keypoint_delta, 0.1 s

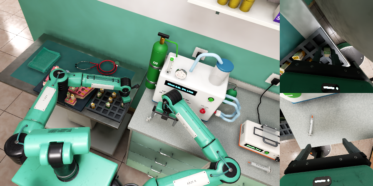R 236 992 542, 0 100 0, 93 0 -37, 110. L 21 1204 766, 0 100 -1, 36 -1 -93, 33. Camera 1248, 9 81 58, 99 -11 0

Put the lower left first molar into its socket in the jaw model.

R500500500500500500500500500 L500500499495500515506500487
